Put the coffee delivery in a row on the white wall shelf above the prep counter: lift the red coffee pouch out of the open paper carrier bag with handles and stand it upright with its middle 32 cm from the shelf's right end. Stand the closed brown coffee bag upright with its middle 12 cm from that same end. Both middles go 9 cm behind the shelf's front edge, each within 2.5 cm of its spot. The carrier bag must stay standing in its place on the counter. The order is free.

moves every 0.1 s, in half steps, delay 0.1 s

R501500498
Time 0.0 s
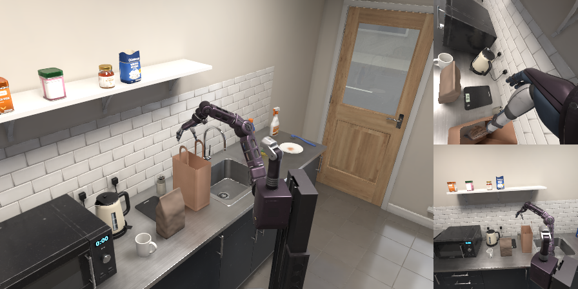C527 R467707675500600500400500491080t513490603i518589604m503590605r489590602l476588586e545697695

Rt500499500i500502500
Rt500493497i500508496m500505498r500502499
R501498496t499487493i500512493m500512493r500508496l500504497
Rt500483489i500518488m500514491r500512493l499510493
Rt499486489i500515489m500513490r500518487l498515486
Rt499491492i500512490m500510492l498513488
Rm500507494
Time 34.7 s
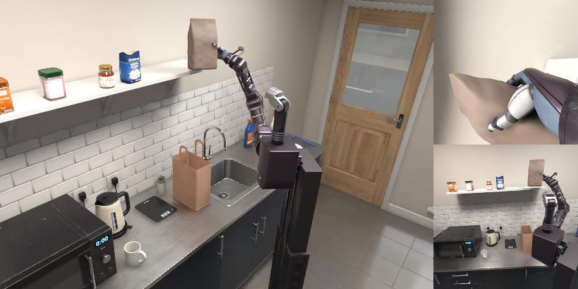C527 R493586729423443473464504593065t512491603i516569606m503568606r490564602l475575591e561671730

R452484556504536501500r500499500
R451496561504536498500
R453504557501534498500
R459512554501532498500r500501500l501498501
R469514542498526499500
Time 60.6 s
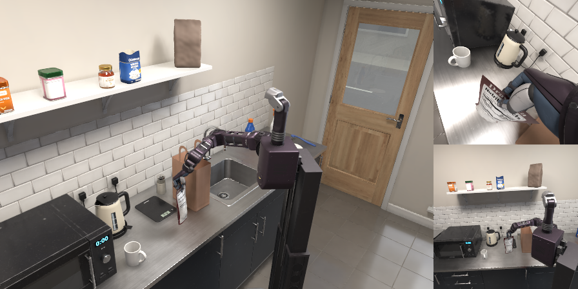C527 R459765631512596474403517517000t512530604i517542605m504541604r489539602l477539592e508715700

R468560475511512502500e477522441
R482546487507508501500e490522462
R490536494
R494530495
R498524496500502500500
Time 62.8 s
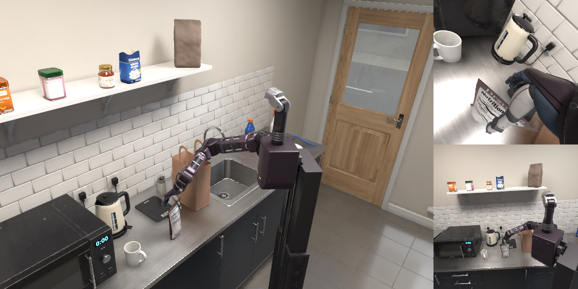C527 R450785625510598483405515526080t513486602i517588604m504588605r489585603l475583589e501722684

R504498501499500502500t500501500m500502500
R515494507490502505500
R527488515480502511500
R537484524467504520500
R543484529455506525500
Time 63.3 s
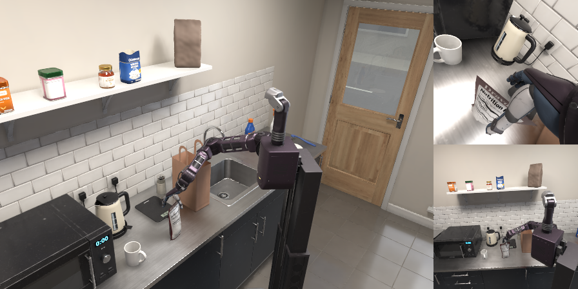C527 R452784626506597476404513526080t513487602i517592603m504593604r490593601l476590584e504723689

R541488530448506524500e571522590
R535496527445506521500
R523506522443506520500
R511518518442506519500
R504528511442506516500
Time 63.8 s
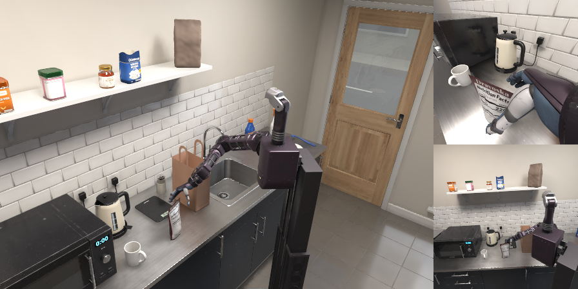C527 R460781632485576437404505528080t513487602i517592603m504593604r490593601l476591584e522730709

R498538506440506515500
R491546498443506517500
R488554492445508518500
R488562492449510520500
R490566494456512518500
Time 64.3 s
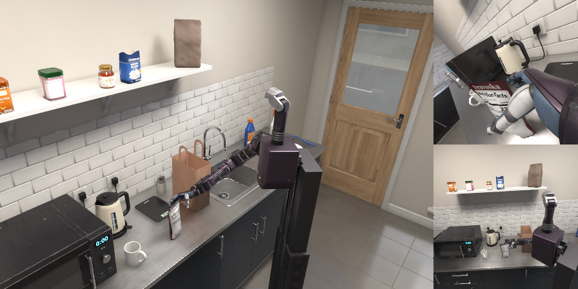C527 R458789632473532409405505530080t513487602i517592603m504593604r490593601l476591584e544756702

R493556489466510515500
R495540485473506513500
R492530488478504513500
R493522489484504510500
R498512490492502506500
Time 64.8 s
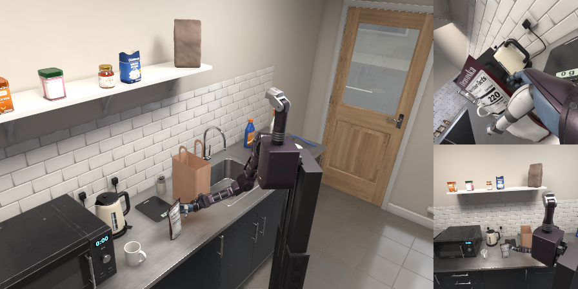C527 R456801630466500406406501534080t513487602i517592603m504593604r490593601l476591584e551772671

hold
hold
hold
hold
Rt500503502i500495502m500494501r500495501l500496503
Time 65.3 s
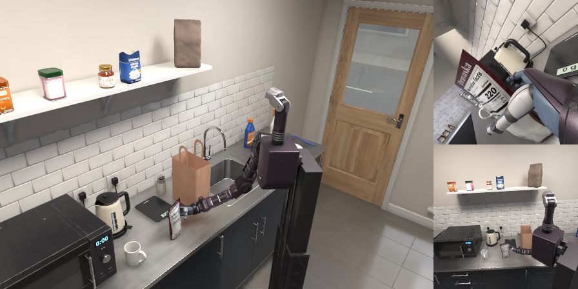C527 R456802629465495406406500535080t513487602i517592603m504593604r490593601l476591584e549772668

hold
Rt500504502
Rt500505502m500494501r500493501l500497502
Ri501492501m500494500l500497502
Rr500494500l500496502
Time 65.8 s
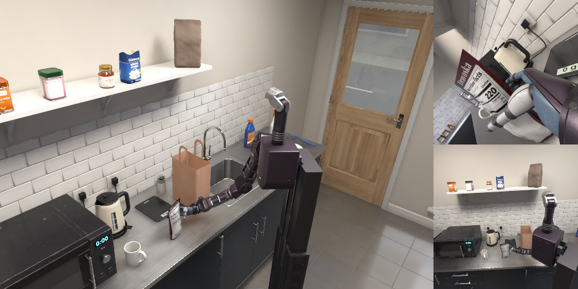C527 R456802629465495406406500535080t513492604i517587605m504585605r490585602l476586587e549772668

Rt500506500m500495500r500495500l500496502
Ri500496500m500495500r500495500
Rt500505500i500496500m500495500r500495500
Rt500504500i500496500m500495500r500495500l501498501
Rt500505500i500496500m500495500r500495500l501498501
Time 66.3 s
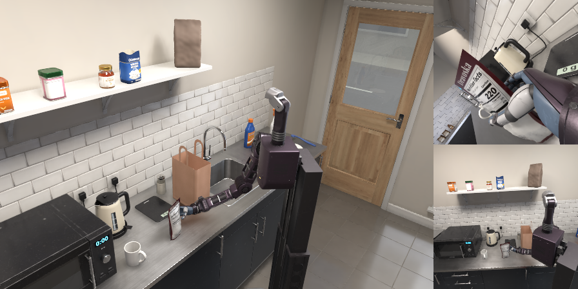C527 R456802629465495406406500535065t513499604i518577606m504577605r490577602l476581589e549772668

Rt500505500i500496500m500495500r500495500l500497501
Rt500505500i500496500m500495500r500495500l500496502
Rt500505500i500496500m500495500r500495500
Rt500505500i500496500m500495500r500495500l500492501
Rt500505500i500496500m500495500r500495500
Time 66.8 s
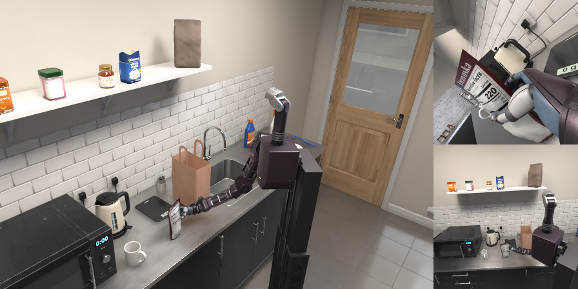C527 R456802629465495406406500535051t513506604i518571606m504569605r490570602l477577591e549772668

Rt500505500i500495500m500495500r500495500
Rt500505500i500495500m500495500r500495500l500495500
Rt500499500i500495500m500495500r499500500l500495500
Rt500499500i500494500m500495500l500494500
Ri500494500m499500500r500501500l500495500
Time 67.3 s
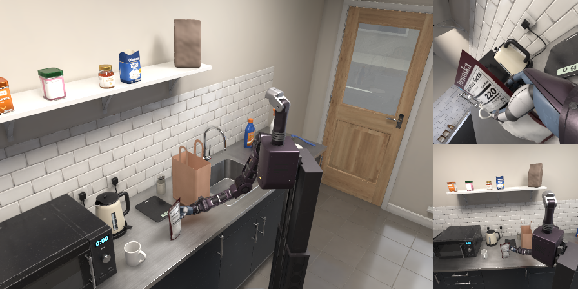C527 R456802629465495406406500535042t513508605i518564606m504563605r490566602l477566592e549772668

Ri500494500l500495500
Ri500494500l500495500
Ri500494500l500495500
Rt500505500i500497499m500499500r500499500l500495500
Rt500511499i500496498m501497499
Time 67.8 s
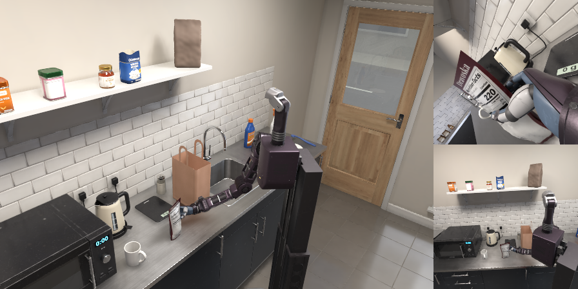C527 R456802629465495406406500535040t513507605i518557606m503563605r490567602l477559592e549772668

Rt501516499i499495498m501496499r500498500l500499500
Ri499494498
Rt500515498i499492498m500496499r500498500l501499500
Rt500515498i500490498m500495499r500498500
hold
Rt500515498i500490498r500498499
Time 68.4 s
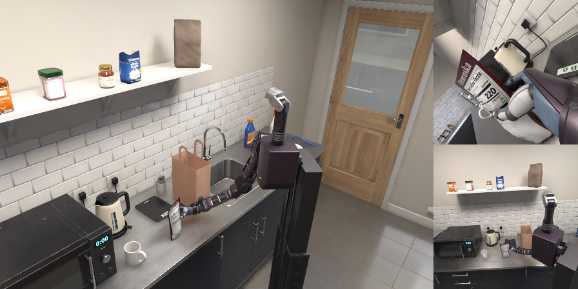C527 R456802629465495406406500535035t513511605i518556605m504560605r490564602l477558592e549772668

Rr500498499
Rt500516498l500498500
Rr500499500
Rt500516497i499491497
Rt500516497
Rt500516497r500499500l500498500
Ri500490497m500496499
Rt500516497r500498500l501497499
hold
R500490500t500517497
R500472500499502502500l500499500
R497446500
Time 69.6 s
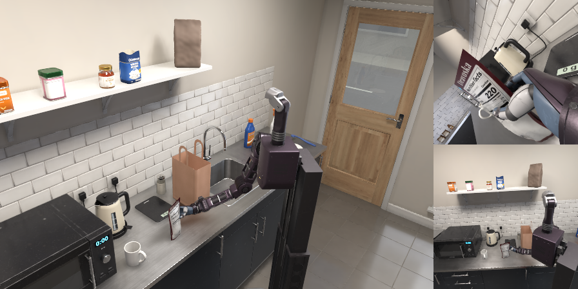C527 R456802629465496406406500535031t513513604i518554605m504558604r490561602l477555591e549772668

R499424502497504503500
R495404506496506505500
R492386509495508506500
R488372514495508506500
R487368515493510508500
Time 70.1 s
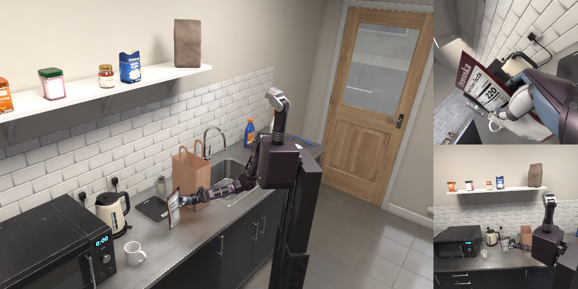C527 R454782631461493408408498539030t512513604i518554605m504558604r490561602l476556592e555771677

R487368518493510508500t503516497r500498500l501498500
R487366518495510509500
R487368518495510509500
R487368521495512509500
R487366521495512509500e454458547
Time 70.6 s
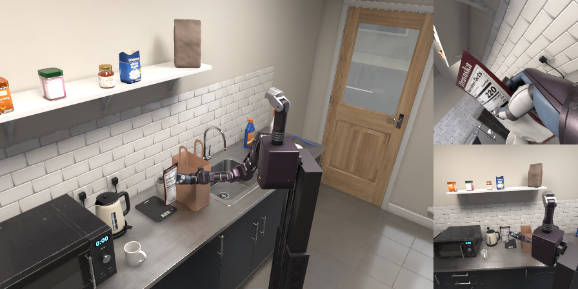C527 R450748637453486413412494548030t513514604i518554605m504558604r490560602l477555592e551765691

R489368522496512507500e450450549
R489370525496510507500
R489370528498510506500
R491368529498510506500
R494368529499510504500e449426538
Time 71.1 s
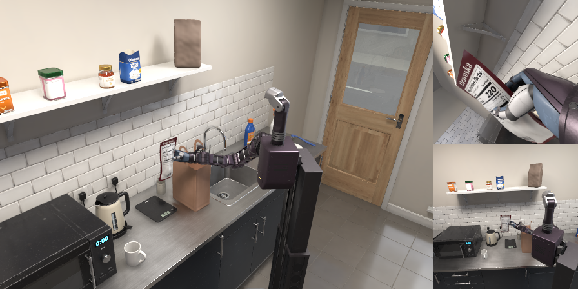C527 R446714644446481418418491557029t513514604i518554605m504558604r490560602l477555592e538752703

R495370530499510504500e450420536
R495368533499510504500e454416532
R497368534499510504500t500516497r500498500l500498500e461418524
R498368536500510503500e465416520
R501368535499510502500e466416513
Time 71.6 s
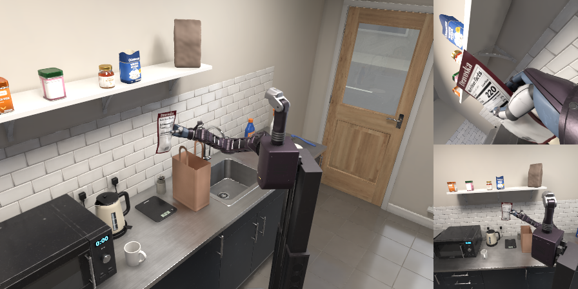C527 R444680653439479424424489564029t513514604i518554605m504558604r490560602l477555592e526731711

R504368535499510502500e468418507
R507370535500510503500e473420503
R510370535500510503500e474420496
R513368534497510503500e477420493
R515368531497510503500
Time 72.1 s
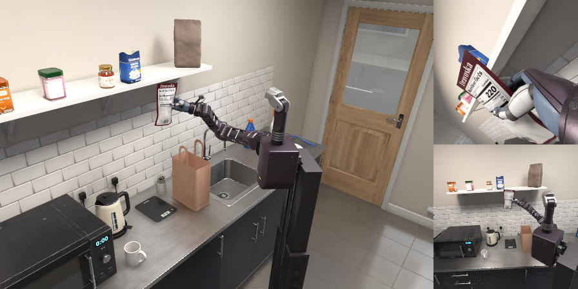C527 R444647664433478429430488570029t513514604i518554605m504557604r490559602l476554592e517710713

R517368533496510505500m500499500r500497499l501498499
R520370533496512505500e484414479
R521372537496514505500e494410482
R523378541497516503500e498412477
R520392541496516502500e499422473
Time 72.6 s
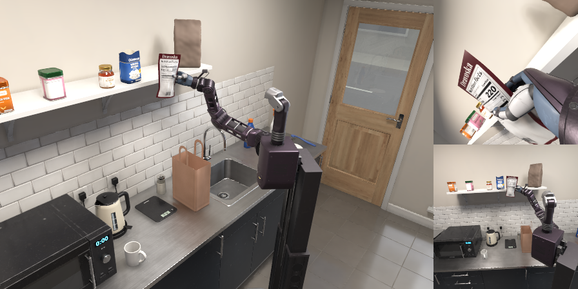C527 R447614673427475437437489577029t513514604i518554605m504557605r489559602l477554591e512688708

R516410540496518502500
R511434533499516502500
R505456528500514500500
R504474520500510500500
R503488508499506502500
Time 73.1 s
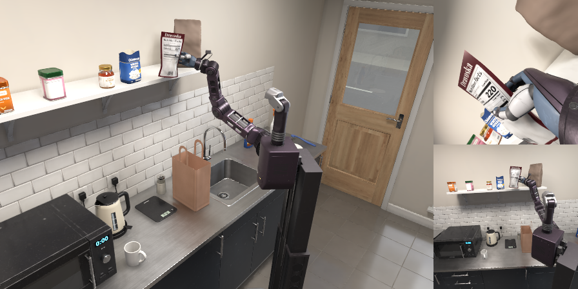C527 R450593684419474448449490585029t513514604i518554605m504557605r489558602l477554591e513672702

hold
hold
hold
hold
hold
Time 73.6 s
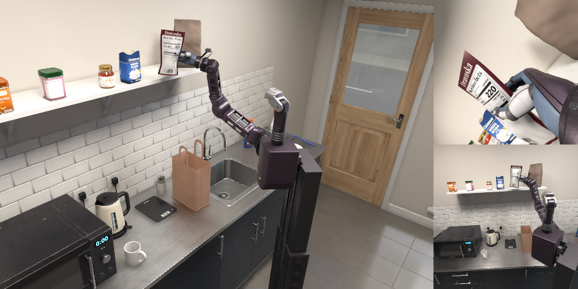C527 R450592685418474450451490587029t513514604i518554605m504557605r489558602l477554591e513671702

R507498495t499516497m500498500l501499500
hold
hold
hold
R497488510504504493500
R488482529507510485500
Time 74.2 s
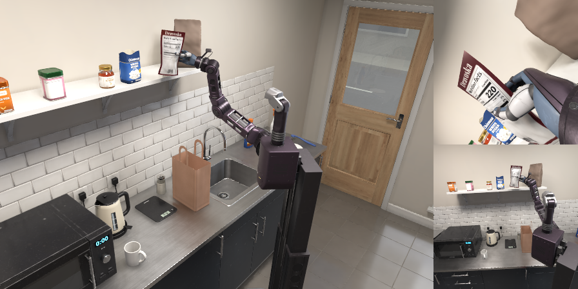C527 R450592685418473450451490587029t512514604i518554605m503557605r489559602l477554591e513671702

R480482548507516482500
R471488562506518487500
R466494571503520490500
R463502571502520494500
R464510569500518497500
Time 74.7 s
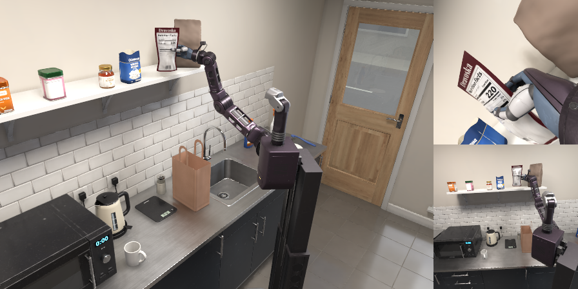C527 R443590699409487460461491592029t512514604i518554605m503557605r489559602l477554591e515662698

R467514564500516500500
R475514547500512500500
R485512532500510500500
R492512519499508502500e502506510
R495514515
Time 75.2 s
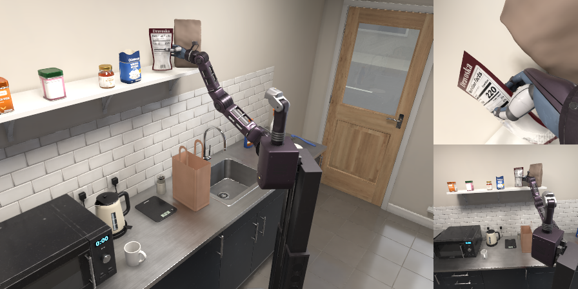C527 R435594715405489472473491596029t512514604i518554605m503557605r489559602l477554591e515660697

R497516510500504503500
R499518507
R502510501
hold
hold
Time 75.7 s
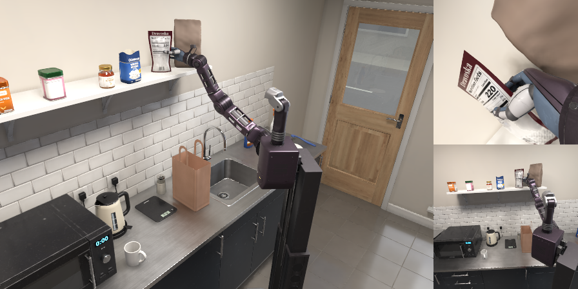C527 R433597718404487475476491597029t513514604i518554605m504557605r489558602l477554591e515664700

hold
hold
R503504500t500508499i500496499m500499499r500499500l500499500
Rt499500500i499500500m500501500r500501500l500501500
R503502500t500498500i500502500m500502500r500502500l500502500
Rt499496500i500504500m500504500r500504500l500504500
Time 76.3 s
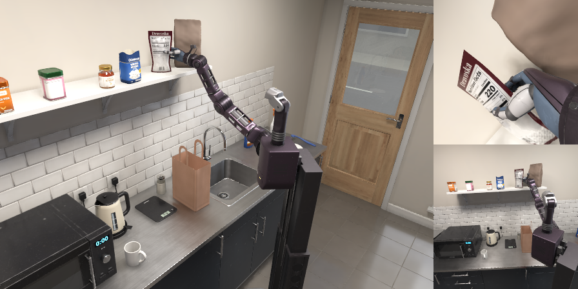C527 R433598718404487475476491597031t514513604i518555605m504558605r489559602l477554591e515664700

Rt499491500i500515500m500512501r500511500l499515501
R503500497501500498500t499479499i500527500m500519501r500518501l498523499
Rt499475496i500526500m500525501r500521501l499524496
Rt500486498m500520499r500516500l501516495
Rt500497499i500508498m500512499r500510499l501509496
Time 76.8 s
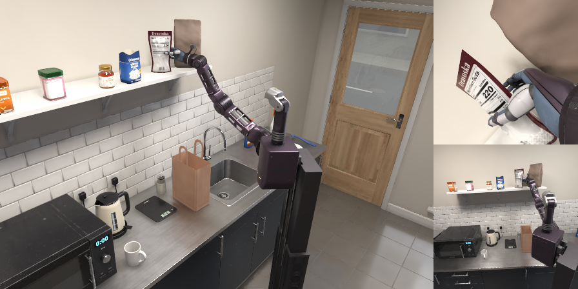C527 R433598719404488475476491597073t513493604i518580606m503577606r489577603l476577591e515664700

Rt500503501r500507499l500506497
R514498499500498503500
R536500502502492504500
R557502504506484508500
R574506503511474512500
